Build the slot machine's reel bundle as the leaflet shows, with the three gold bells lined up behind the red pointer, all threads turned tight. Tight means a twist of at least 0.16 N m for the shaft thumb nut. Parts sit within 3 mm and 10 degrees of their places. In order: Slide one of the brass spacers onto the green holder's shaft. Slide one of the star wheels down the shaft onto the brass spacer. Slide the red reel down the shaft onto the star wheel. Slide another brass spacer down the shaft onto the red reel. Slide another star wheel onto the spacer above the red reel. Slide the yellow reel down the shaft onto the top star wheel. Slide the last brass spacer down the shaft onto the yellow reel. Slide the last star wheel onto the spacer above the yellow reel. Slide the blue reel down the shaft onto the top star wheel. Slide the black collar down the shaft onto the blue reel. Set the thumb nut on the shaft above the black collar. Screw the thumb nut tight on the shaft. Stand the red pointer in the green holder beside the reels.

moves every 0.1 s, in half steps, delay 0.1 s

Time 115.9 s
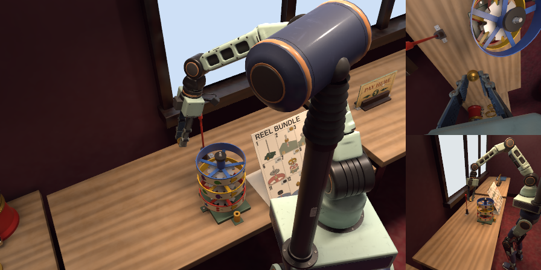C543 R467720487472595490536500407031e557614460

R589468452499476499500
R588478451499480499500
R585486454499484499500
R564496464496488499500
R540504478496490499500
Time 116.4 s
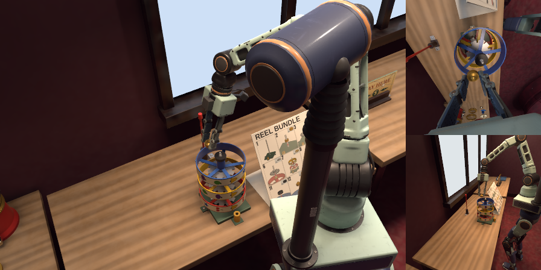C543 R491714475475596485553501415031e573603445

R521506490
R508502494500498500500
R503498497
hold
hold
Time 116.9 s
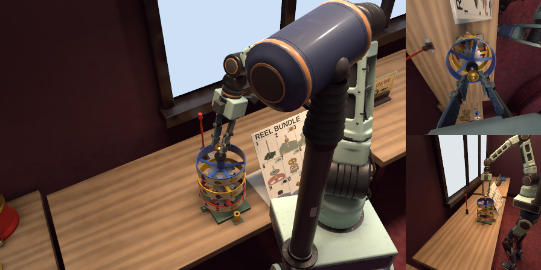C543 R497714471476596483557500418031e576601442

hold
R499506499
R499514499499500499500
R499516499
R499516501
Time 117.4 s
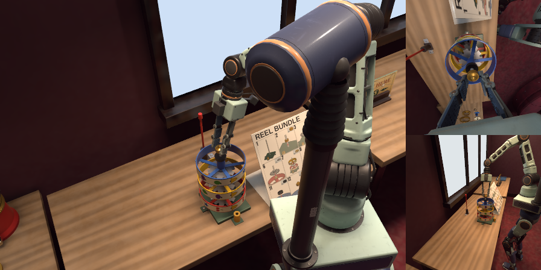C543 R497717471477595482557498418031e576602443

R500514500
R500514500500500500514
hold
R500502500
hold
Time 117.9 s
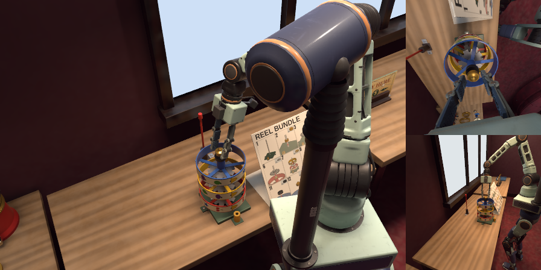C543 R497720471477595482557498418046e575603446

hold
R500500500506500494500
R499500499511500486500
R497500497516500477500
R499502499519500474500
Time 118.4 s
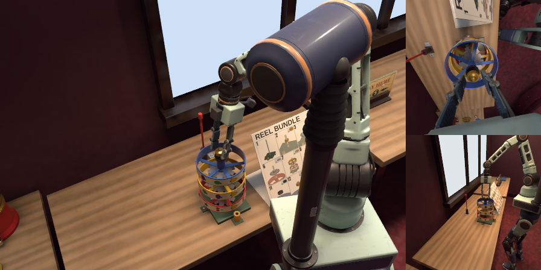C543 R497720471484598487557499418045e572602444

R499500499518500475500
R499500499515492481500
R500500500510456490500
R501500501503418497500
R501500501500400500500
